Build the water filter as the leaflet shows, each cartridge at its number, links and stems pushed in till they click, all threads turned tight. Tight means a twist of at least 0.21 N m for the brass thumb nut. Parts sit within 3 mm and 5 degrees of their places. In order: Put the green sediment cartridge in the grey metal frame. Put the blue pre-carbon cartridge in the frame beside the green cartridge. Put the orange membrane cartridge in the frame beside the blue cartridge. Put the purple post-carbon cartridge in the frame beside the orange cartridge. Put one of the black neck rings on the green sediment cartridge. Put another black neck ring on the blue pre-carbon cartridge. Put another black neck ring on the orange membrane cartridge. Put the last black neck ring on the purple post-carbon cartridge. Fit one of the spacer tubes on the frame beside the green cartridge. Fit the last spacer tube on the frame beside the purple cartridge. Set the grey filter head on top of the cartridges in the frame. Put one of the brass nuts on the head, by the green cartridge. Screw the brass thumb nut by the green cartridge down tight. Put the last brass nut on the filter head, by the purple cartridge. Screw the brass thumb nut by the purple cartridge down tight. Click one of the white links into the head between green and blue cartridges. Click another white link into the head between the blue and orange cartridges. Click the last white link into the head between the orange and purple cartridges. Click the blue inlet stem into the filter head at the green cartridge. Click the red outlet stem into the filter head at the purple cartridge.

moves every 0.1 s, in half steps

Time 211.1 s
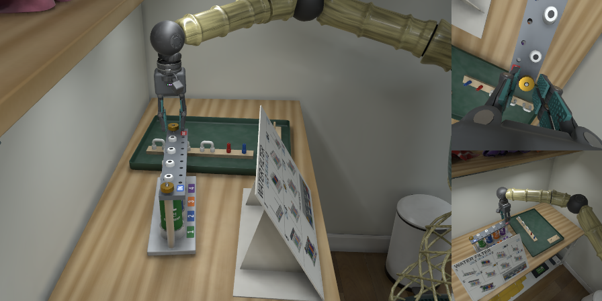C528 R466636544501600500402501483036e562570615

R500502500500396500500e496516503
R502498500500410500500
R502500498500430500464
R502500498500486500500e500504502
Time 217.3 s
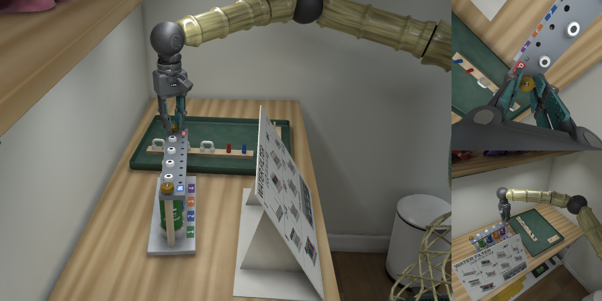C528 R466637545501600500406501466025e562571615

R500500500502604500500
R500500500500604500500e501486496
R500500500502604500500
R500500500502604500500e503486493
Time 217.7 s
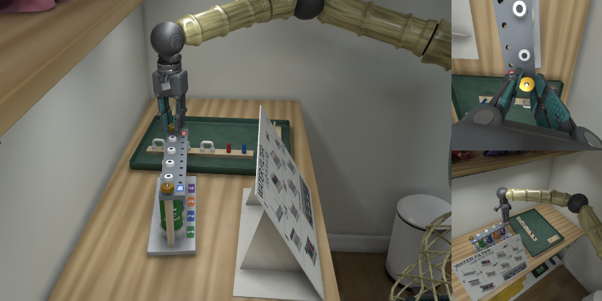C528 R466637545501600500409501542025e563568614

R502500498502604500500
R500500500500604500500e503484493
R502500500500602500500
R500500500502602500500e502484491
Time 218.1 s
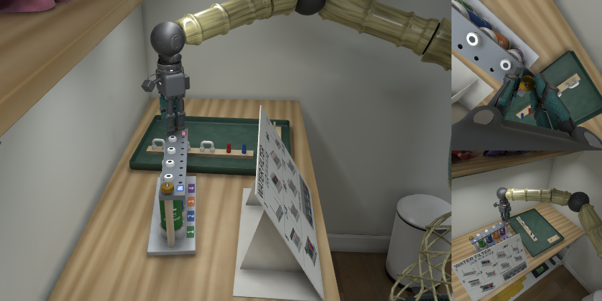C528 R466637545501600499455501589025e563564613

R500500500502604498500
R502500500502602500500e500484490
R502500500502602500500
R502500500500602500500e502480489
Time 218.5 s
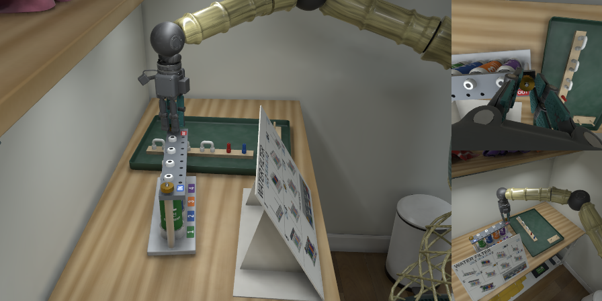C528 R466637545501600500539500592025e564560611

R502500498502602500500
R500500498502604500500e503480485
R500500498500604500500
R500500500500602500500e501480485
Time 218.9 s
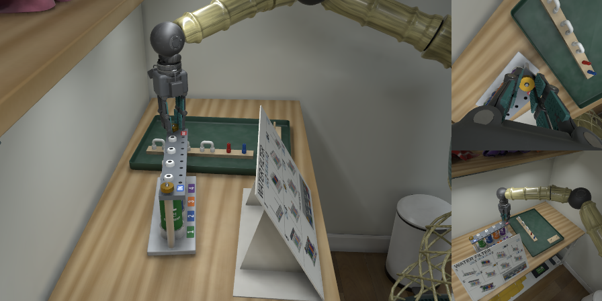C528 R466637545501600500588499547025e565555608

R500500500502600500500
R500500500502590500500e503482485
R500500498502570500511
R500500500500512500500
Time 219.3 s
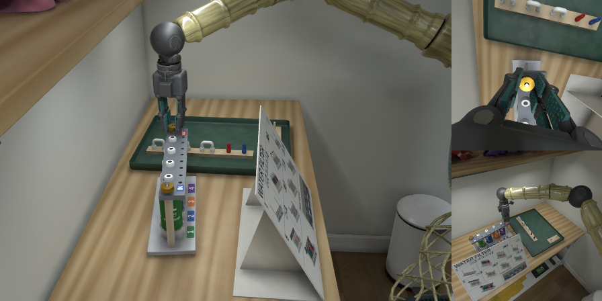C528 R466637545501600500597499475026e565551605

R500500500500454500500
R502498500500418500500e495520515
R502498500500402500500
R500500500500394500500e495526515
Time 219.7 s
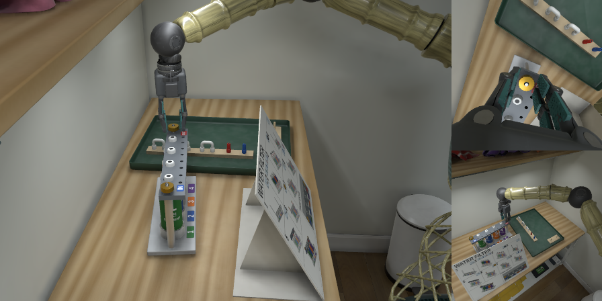C528 R466637545501600500597499525036e565554608

R500500498500396500500
R500500498500394500500e495526513
R500498500500396500500
R500500502500396500500e497522513
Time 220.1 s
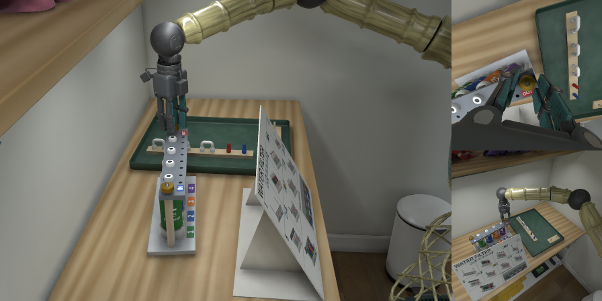C528 R466637544501600500551499586036e564559611

R502500500500394500500
R502500498500394500500e496524511
R500498498500394500500
R500500500500396498500e495524507
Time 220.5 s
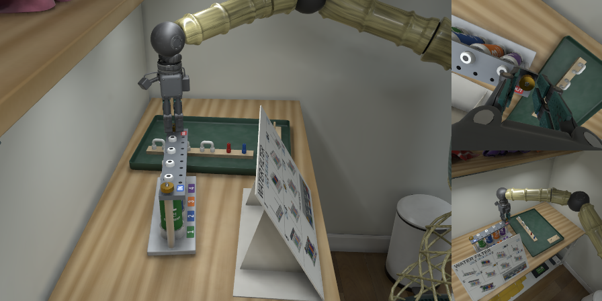C528 R466637545501600500475500597036e563564613

R500498500498394500500
R500500500498394500500e498518509
R502500500500396500500
R502500498500394500500e497518505
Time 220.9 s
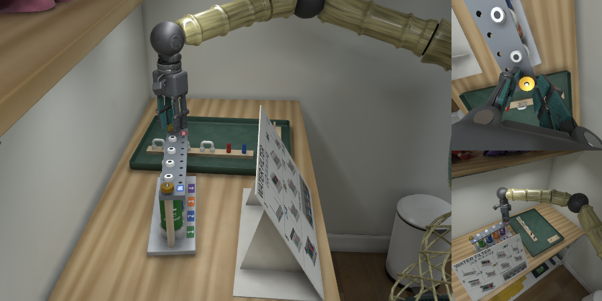C528 R466637545501600500414501550036e563567614

R500500498500394500500
R500500500500394500500e497518505
R502500498500396500500
R502500498498396500500e497520507
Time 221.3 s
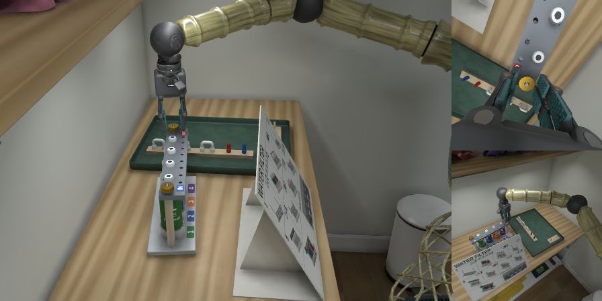C528 R466637545501600500403501474036e562571615

R500498498498396500500
R500500502500408500500
R500500500500432500464e501510504
R502500498500488500500
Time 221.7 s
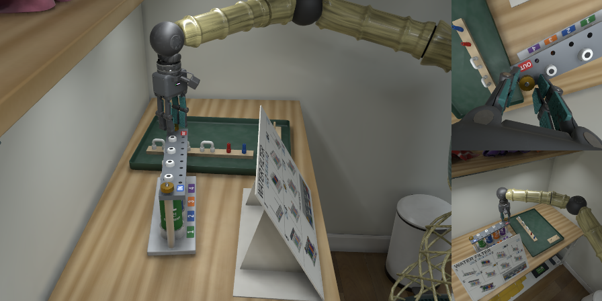C528 R466637545501600500440501420035e562573616

R500500500500544500500
R502500500500582500500e502490500
R502500500500600500500
R502500500502604500500e502490498
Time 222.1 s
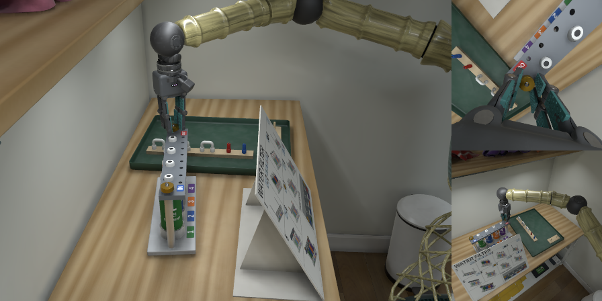C528 R466637545501600499409501459025e562571616

R502500498502606500500
R500500498502606500500e500486492
R500500498502604500500
R500500500502604500500e503484493
